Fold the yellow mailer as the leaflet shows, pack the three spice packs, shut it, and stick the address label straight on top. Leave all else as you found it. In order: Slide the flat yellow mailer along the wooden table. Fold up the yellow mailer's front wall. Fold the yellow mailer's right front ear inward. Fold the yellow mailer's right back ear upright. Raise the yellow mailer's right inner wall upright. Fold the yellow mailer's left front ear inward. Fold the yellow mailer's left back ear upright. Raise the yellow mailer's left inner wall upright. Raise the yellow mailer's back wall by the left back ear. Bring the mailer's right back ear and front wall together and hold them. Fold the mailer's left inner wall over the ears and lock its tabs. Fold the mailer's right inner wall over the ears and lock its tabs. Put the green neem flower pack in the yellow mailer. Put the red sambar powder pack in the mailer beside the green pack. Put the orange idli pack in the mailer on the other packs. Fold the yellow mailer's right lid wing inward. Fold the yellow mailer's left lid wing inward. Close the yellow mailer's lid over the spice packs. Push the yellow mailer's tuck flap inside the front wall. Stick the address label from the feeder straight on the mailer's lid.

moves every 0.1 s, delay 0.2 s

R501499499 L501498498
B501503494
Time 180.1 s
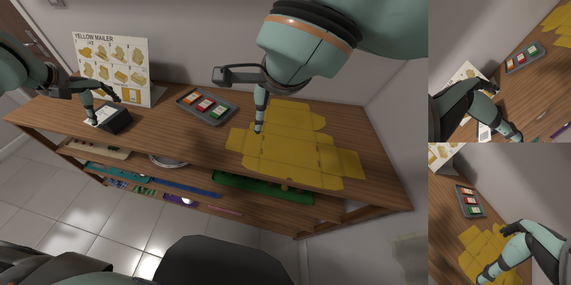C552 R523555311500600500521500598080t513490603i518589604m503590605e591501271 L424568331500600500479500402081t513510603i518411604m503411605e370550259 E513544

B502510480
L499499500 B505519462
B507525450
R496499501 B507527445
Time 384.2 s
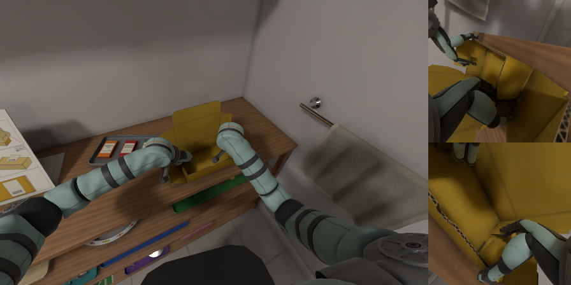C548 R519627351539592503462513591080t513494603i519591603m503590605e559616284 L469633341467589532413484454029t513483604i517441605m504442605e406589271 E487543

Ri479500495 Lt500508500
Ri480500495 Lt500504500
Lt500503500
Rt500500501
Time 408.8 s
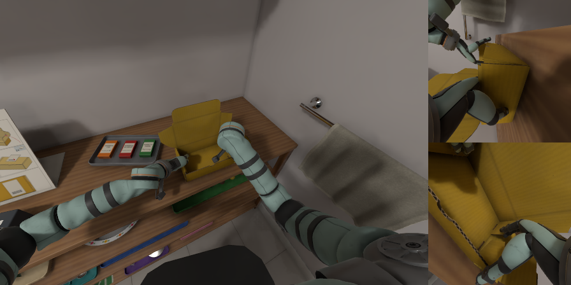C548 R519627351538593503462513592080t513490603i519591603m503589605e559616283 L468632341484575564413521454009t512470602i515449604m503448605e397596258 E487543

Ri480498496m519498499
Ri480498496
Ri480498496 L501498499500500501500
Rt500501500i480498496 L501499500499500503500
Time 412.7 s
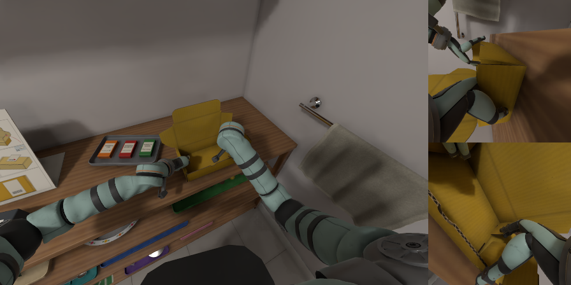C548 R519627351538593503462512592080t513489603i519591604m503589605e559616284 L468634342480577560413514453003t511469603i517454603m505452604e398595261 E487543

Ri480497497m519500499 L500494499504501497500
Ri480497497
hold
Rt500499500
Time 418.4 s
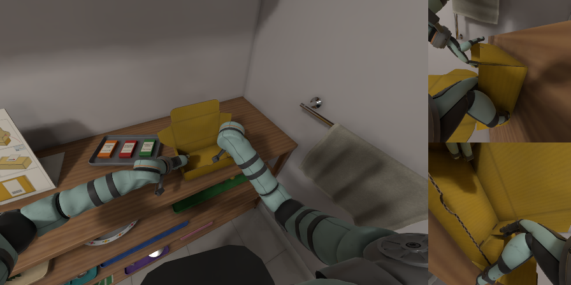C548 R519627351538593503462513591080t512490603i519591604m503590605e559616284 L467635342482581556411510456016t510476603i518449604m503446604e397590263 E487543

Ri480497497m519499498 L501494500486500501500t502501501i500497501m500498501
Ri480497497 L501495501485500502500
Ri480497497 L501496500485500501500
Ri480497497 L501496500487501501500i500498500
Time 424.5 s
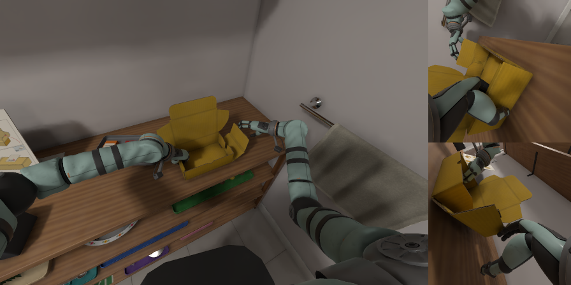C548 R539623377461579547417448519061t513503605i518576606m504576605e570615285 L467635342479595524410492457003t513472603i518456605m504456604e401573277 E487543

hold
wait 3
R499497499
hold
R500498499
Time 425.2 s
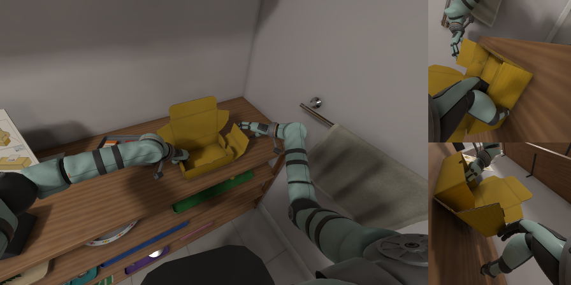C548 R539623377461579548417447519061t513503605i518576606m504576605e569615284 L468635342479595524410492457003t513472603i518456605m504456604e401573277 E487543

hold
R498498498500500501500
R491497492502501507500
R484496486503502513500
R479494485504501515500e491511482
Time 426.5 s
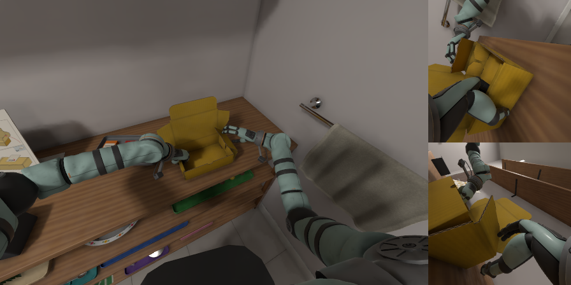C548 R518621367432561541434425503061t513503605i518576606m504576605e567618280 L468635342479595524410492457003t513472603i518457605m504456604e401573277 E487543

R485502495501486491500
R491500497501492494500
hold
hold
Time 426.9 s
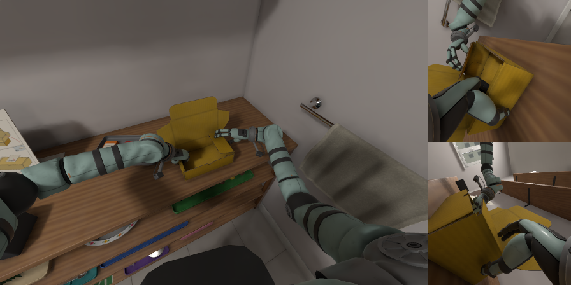C548 R511623365432569526427433486061t513503605i518576605m504576605e568612288 L468635342479595524410492457003t513472603i518457605m504456604e401573277 E487543

R497499501502497491500t500501500i500501500m500497500
R494500503504494482500t500504500m500495500
R495501502505493480500m500495500
R497503499505493480500m500495500
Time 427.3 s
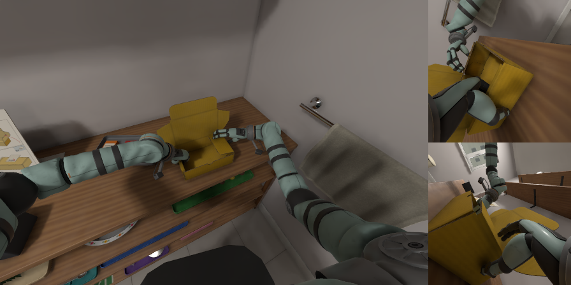C548 R510623365436573524423439482061t513503605i518577605m504575605e568611291 L468635342479595524410492457003t513472603i518457605m504456604e401573277 E487543

R499505497506494480500t500503500m500498500
R499506497507494481500t500503500m500501500
R500507497507493482500t500503500m500501500
R501507498507493483500t500503500
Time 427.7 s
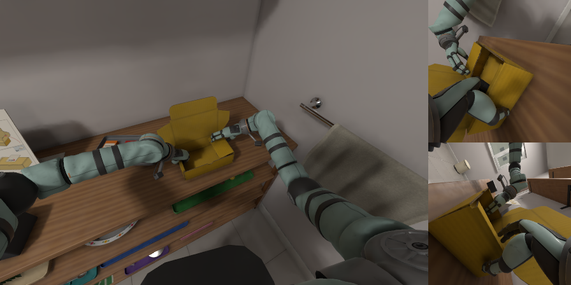C548 R509626366459587526411467469055t513506605i518577605m503571605e569605296 L468635342479595524410492457003t513472603i518457605m504456604e401573277 E487543

R501507498508494487500t500503500
R502506498509496491500t500504500
R503506498509498494500
R503505499509499496500t500503500e498508493
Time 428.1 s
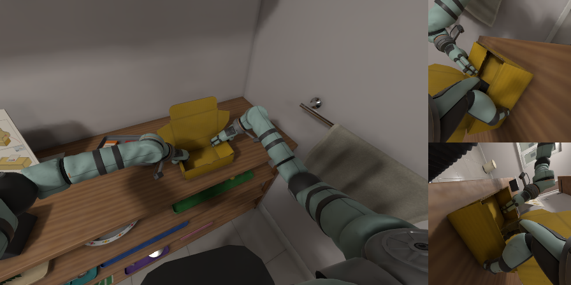C548 R510630365478592533410493458052t513510605i518577605m503572605e569603298 L468635342479595524410492457003t513472603i518457605m504456604e401573277 E487543

R503503499508500499500t500503500m500499500
R503500499506500502500t500503500m501500500 Lt503466482m500512494
R503499500504500506500t500503500
R504498500503500509500t500503500
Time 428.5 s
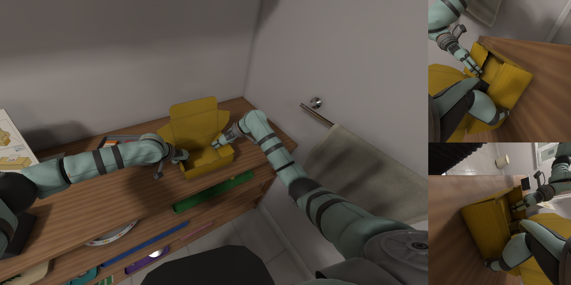C548 R511632366482588545410504456049t513513605i518577605m503573605e570606295 L468635342479595524410492457003t513472603i518457605m504456604e401573277 E487543

R505498500502500511500t500504500i500499500m499500500
R505497501501501512500i500499500m499500500
R504498501501501511500t500504500i500499500
R503499500502501509500
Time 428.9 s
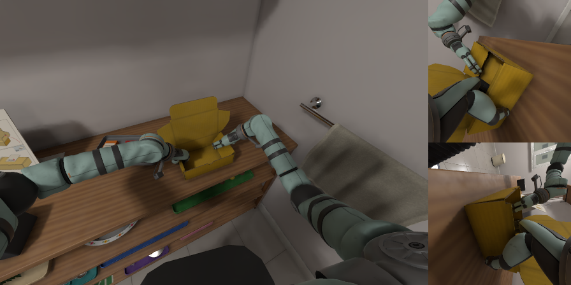C548 R512632366471583549410495456047t513517605i518580605m504574605e571609291 L468635342480595524410492457003t512472603i518457605m503456605e401573277 E487543

R502499500502501507500t499504499
R501499500501501506500
R501499500501500504500t500503500
hold
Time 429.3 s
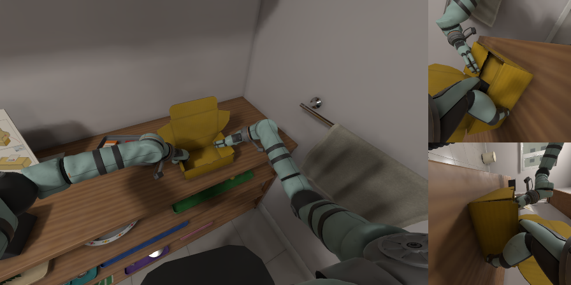C548 R513632367461577551411483457044t513521605i518580605m503575605e571612288 L468635342479595524410492457003t512472603i518457605m503456605e401573277 E487543

hold
R500498499t500502500
Rt500503500
Rt500502500
Rt500502500
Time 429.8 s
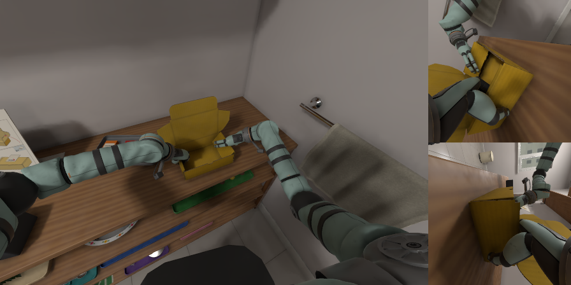C548 R513632367458575551412480457040t513525605i518581605m503575605e571612288 L468635342479595524410492457003t512472603i518457605m503456605e401573277 E487543

Rt500502500
Rt500503500
hold
Rt500503500 Lt502466482i497529479m502512492
Rt500503500
hold
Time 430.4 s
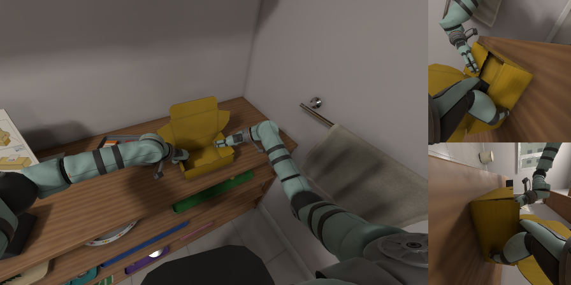C548 R513632367458575551412480457037t513529605i518581605m503575605e571612288 L468635342479595524410492457003t512472603i518457605m503456605e401573277 E487543

Rt500503500
Rt500508497i499491501m501496500
Rt503524488i499479500m501490499
Rt505535477i499469497m501484497
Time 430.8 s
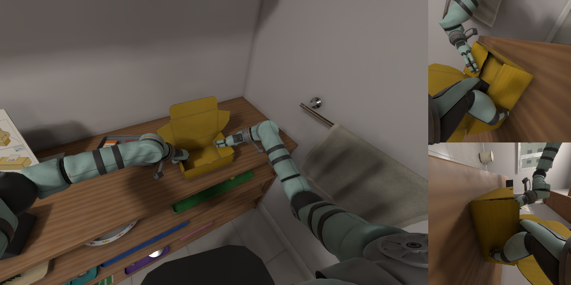C548 R513632367458575551412480457035t513530605i518580605m503575605e571612288 L468635342479595524410492457003t512472603i518457605m501457604e401573277 E487543

Rt505534476i499473496m500487497
Rt506534477i499475495m500488498
Ri500477494 L500499499
Rt507533477i500478494
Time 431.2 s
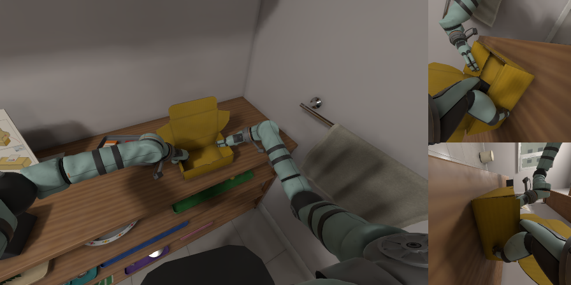C548 R514632367459575551412481457015t513538601i517567606m504566604e571612288 L467635342479595524410491457003t512473603i518458604m501457604e401573277 E487543

Rm500490497
hold
hold
hold
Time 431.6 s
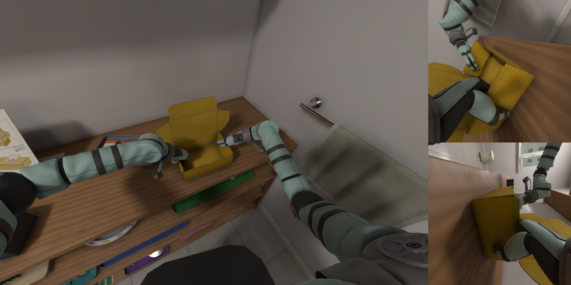C548 R514632367459576551411481458013t512539602i518565606m504565605e571612288 L467635342479595524410491457003t512473603i518458604m501457604e401573277 E487543

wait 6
R497499497501499498500t507532478
R496500497503499496500
R495501497504499495500
R495502496504499494500 Lt503464480m503510494
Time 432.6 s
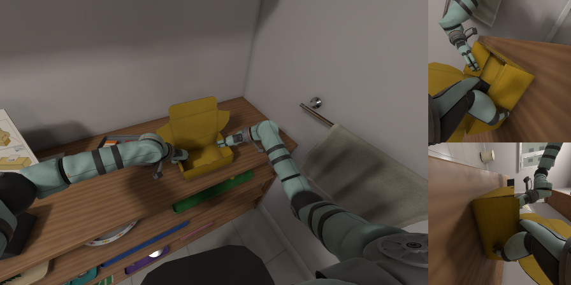C548 R514632367461576552411483458012t513539602i518565606m504564604e571612288 L467635342479595524410491457003t512473604i518458604m502457604e401573277 E487543

R495503496504499494500
R495504496503499494500t507530479
R495504497t506531477i499481495
R495504497502499499500
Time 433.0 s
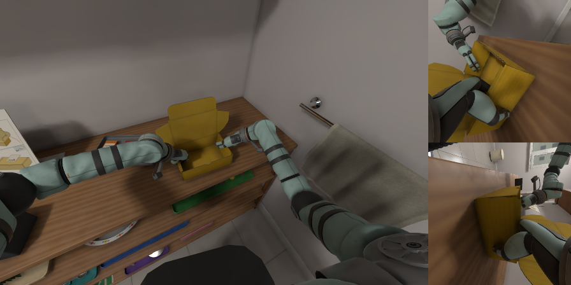C548 R513633367468577555410493457008t513541602i518562605m504561604e571612288 L467635342479595524410491457003t511474604i517459604m502458603e401573277 E487543

hold
Lt504462479
hold
hold
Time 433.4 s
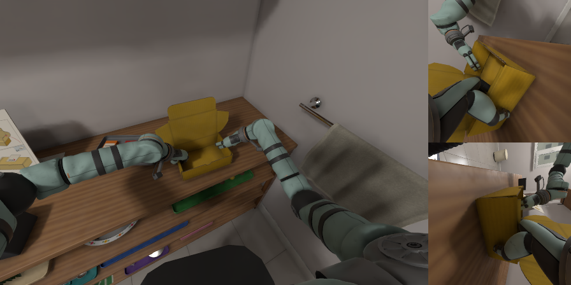C548 R513633367471578556410497457005t512541601i518559605m504559603e571611289 L466635342479595524410491457003t511475604i517460604m502458603e401573277 E487543

R495506497502500502500t506525483i499489496m500498499
R495507497501500503500t504519489i499494498m500501500
R495509497501499503500t503515492i499498499m500502500
R495511498501499503500t503512494i500501500m500503501
R496512498501499503500t503511495i500502500m500503501
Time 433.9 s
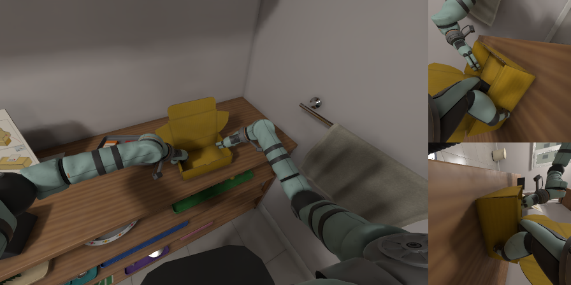C548 R513633367470578555410495457006t512541602i518559605m504560603e571612289 L466635342479595524410491457003t511475604i517459604m502458603e401573277 E487543

R496513499501499503500t504510496i500504501m500503501
Rt504509496
Rt505509496i500503500m500502500
R497512500503498501500t504509497
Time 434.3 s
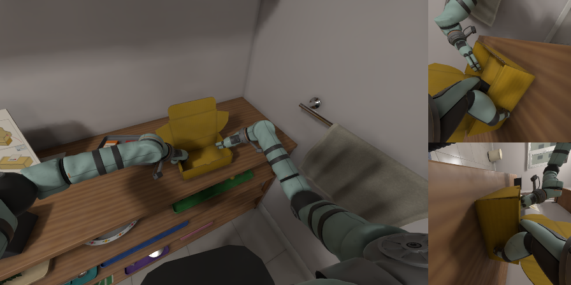C548 R513634368467578553410490458011t510538602i517561605m504563604e571612290 L467635343479595524410491457003t511475604i517459604m502458603e401573278 E487543

Rt504509497i500502500
Rt504509497m500501500
hold
Rt504509497
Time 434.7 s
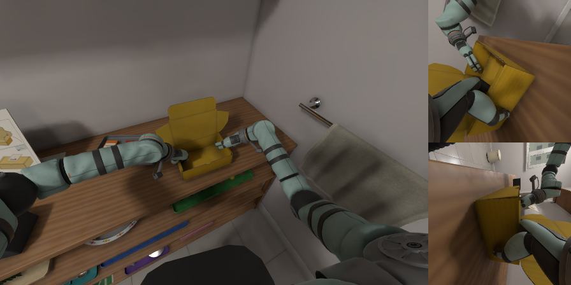C548 R513634368466578552410489457015t509537603i517564605m504565604e571612290 L467635343479595524410491456003t511474604i517459604m502458603e401573278 E487543

hold
R498511500t505514495i500497500m500499500
R498508500503499503500t507526486i500487498m500494499
R499505500502499504500t509535476i500479494m500489497
R498502500502499505500t509535475
R498499499501499506500t509539474i499483493m500490497
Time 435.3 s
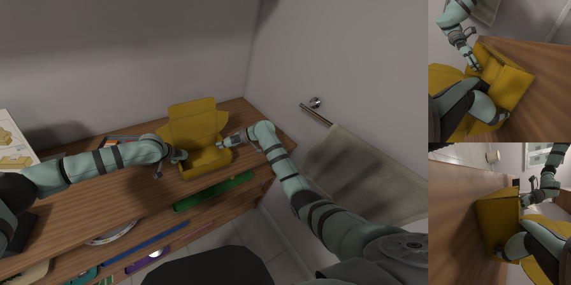C548 R513634367465578552410488458010t510538603i518558605m504562604e571612290 L467635343479595524410491457003t511475604i517459604m502458603e401573278 E487543

R498497499500498506500i499486494m500494499
R498495499500498506500
R497495497 Lt503462479m503508496
Ri499485494m500493498
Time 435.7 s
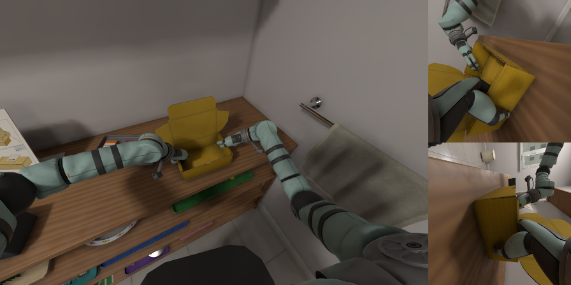C548 R513633367461577551411482459003t511540603i518555604m504557603e571612288 L467635342479595524410491457003t511475604i517460604m502459603e401573277 E487543

Rt508538472 Lm501506497
R497498497 Lm497503499
hold
Lt504461478i498526481m499505497
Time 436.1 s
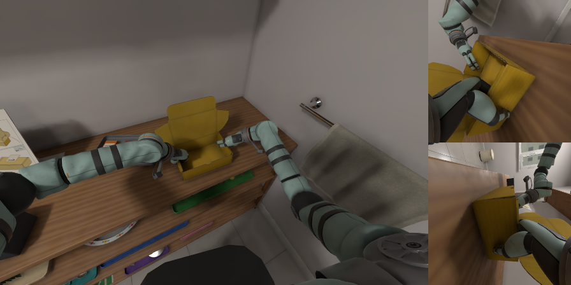C548 R513632367460576551411481459003t510540603i517555604m504557603e571612288 L467635342479595524410491456003t511475604i517460604m506459604e401573276 E487543

Lm500507496
hold
R496498497501498501500
R496499497502498499500
R495500496504498496500
R494501496504498495500
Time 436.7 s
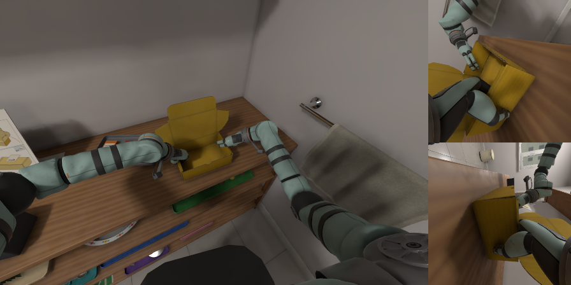C548 R513633367460576551411482459003t510540603i517555604m504557603e571612288 L467635342479595524410491456003t511475604i517459604m503459604e401573277 E487543

R493502495504499495500
R493503495504499494500e493504497
R493503495504499495500t509538472
R493503496504499497500
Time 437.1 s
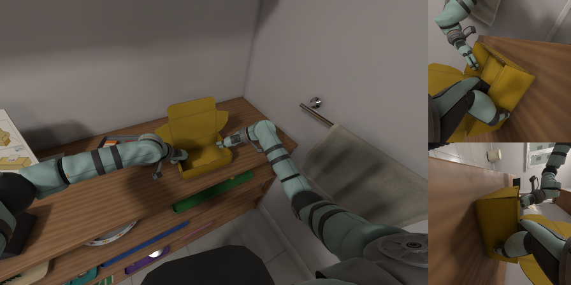C548 R513633367467577554410491458003t511540604i517555604m504556603e571612288 L466635342479595524410491456003t511475604i517460604m503459604e401573276 E487543

hold
hold
R494505497501499501500t507536475i500487495m500495498
R494507497500499502500t506531481i500491497m500498499
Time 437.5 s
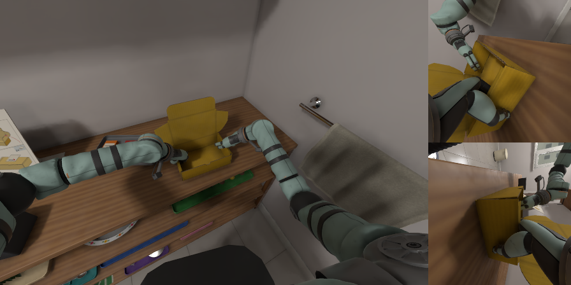C548 R512633367470577556410497457003t511540604i517555604m503556603e570612288 L466635342478595524410491456003t511475604i517460603m503459604e400573277 E487543

R494509497500500503500t505525487i501496499m500501500
R494510497501500503500t505522490i501499500m500502501
R495511498501499503500t505519491i500501500m500502501
R495512498501499503500t505518492i500502500m500502500
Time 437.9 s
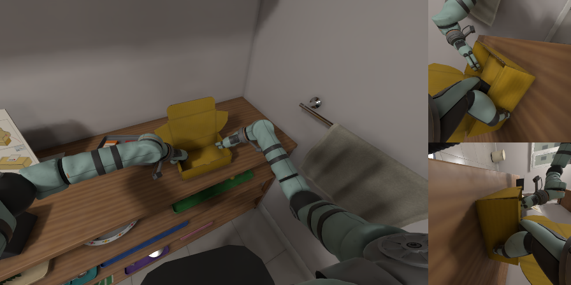C548 R512634367468578554410493457004t510539604i517555604m503556603e570612289 L466635342479595524410491456003t511475604i517460603m503459604e400573277 E487543

Rt505517493i500503500m500502500 Lt505460478i498525482m501505497
Rt506516494
Rt506515495i500502501m500502501
Ri500502501
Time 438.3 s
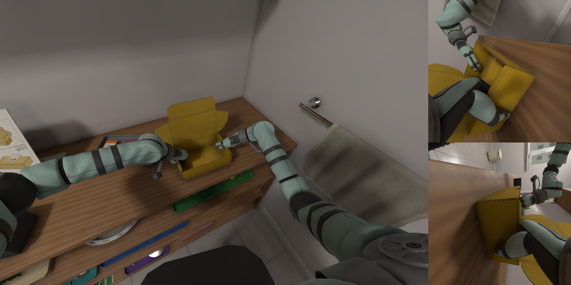C548 R512634367466578553410490458008t508537604i517557604m503559604e570613289 L466635343479595524410491456003t511475604i517460603m503459604e401573278 E487543

R496511499
Rt506515495i500501500
hold
Rt506514495
R496511499503499501500t505507497i500499500m500499500
R496512499502499502500t505494499i500497500m500497500
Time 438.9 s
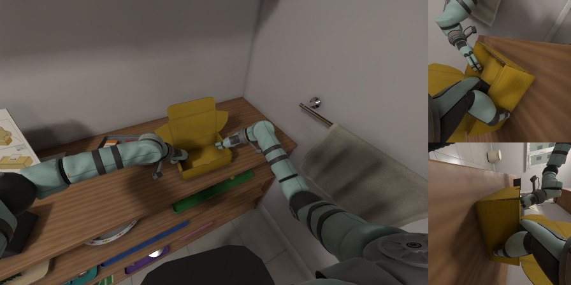C548 R512634367466578553410490457011t508536605i517560605m503561604e570612289 L466635343479595524410491456003t511475604i517460604m504459604e401573278 E487543

Rt504487500i500496501m500496501 Lt506460477i498525482m500504498
R498511500503499502500t504488500
R499511500503500502500t502490499
Rt501496500 Lm501506496
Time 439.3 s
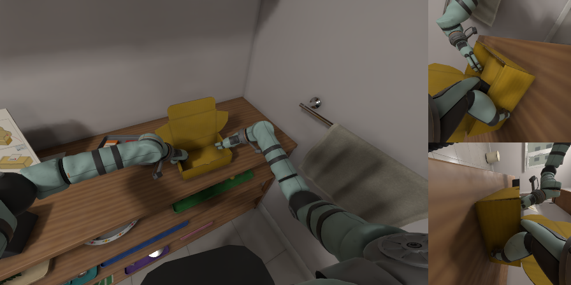C548 R512635367465578551411488457015t511530605i517558605m503558605e570612290 L467635343479595524410491456003t511475604i517460604m504458604e401573278 E487543

Rt500499500
hold
hold
R502504500504501500500t500497500i500503500m500503500 Lt503471488i498520488m499504498
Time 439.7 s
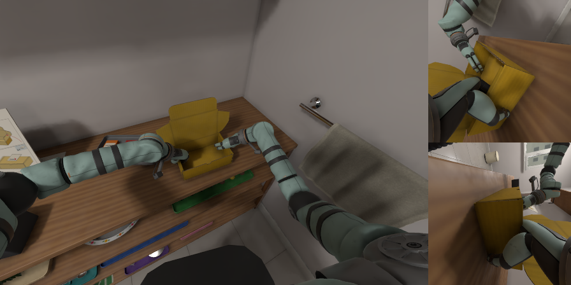C548 R511635367464578551411487457022t513522604i517556606m503557605e570612289 L467635343479595525410491457003t512474603i517459604m505458604e401573278 E487543

R503500500505501498500t500493500i500507500m500507500 Lt501491497i500506497m500501499
R503496499505501498500t500494500 Lt500501500i500499500m500499500
R503490497505502498500 L503497499t500501500i500499500m500499500
R504476493503501498500 L503487495t500501500i500499500m500498500
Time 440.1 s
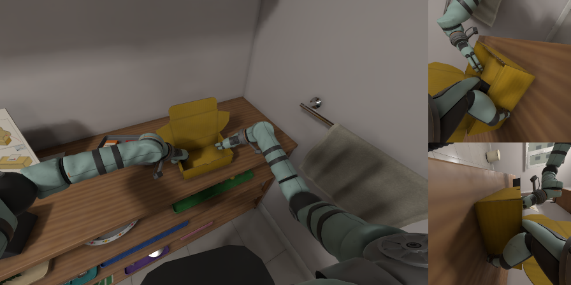C548 R512635366466578553410490458027t513519604i517559606m503559605e571613288 L467635342479595524410491457004t512475604i518458604m504457604e401573277 E487543

R504464489500500498500 L503476492t500501500i500498500m500497500
R503463489495501497500 L502472491t500505500i500491500m501491501
R502468492490502495500 L501472492501499499500t500510500i499482500m500486501
R500475495487502494500 L499472495503498497500i500482500m499485501
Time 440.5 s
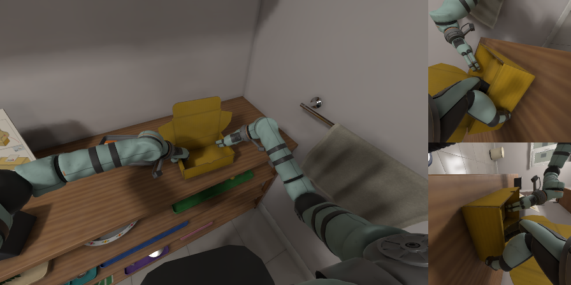C548 R514625363470578555409494459035t513516604i517563606m503563605e575612287 L468630340479595525410492457009t512477604i518456605m505455604e400570276 E487543

R500479496486502494500e501478522 L497472497504498495500t501505500i500489500
R500481496486502493500 L496471497504498494500t501500500m499494500
R500482496488502493500 L497473497504498495500
R500489497493501496500 L498484498503498497500t500499501
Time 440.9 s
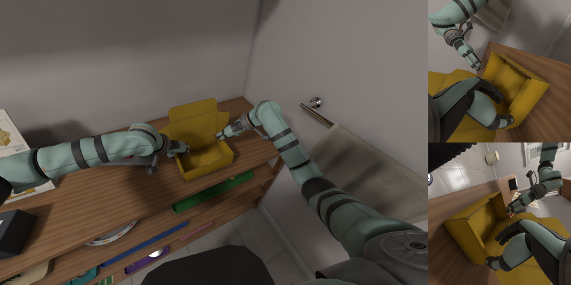C548 R514615360479589542407495463035t513516604i517563606m503563605e578603296 L468618339483594528411497455035t512486604i518438605m504439605e395565275 E487543

hold
hold
L500499499
R500498499
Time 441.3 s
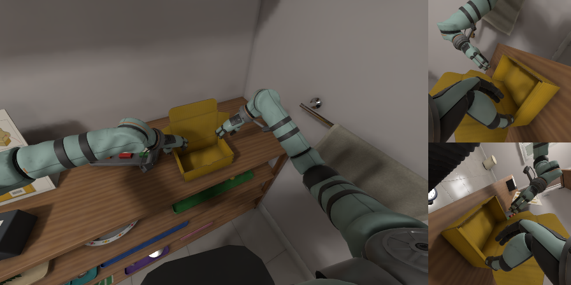C548 R515610359486594531406498465035t513516604i517563606m503563605e579597301 L467611338487594532412504452035t513485605i518437605m504437605e393563273 E487543

R500498499
Le501508499
L501499499e503525496
L501499499e507538493
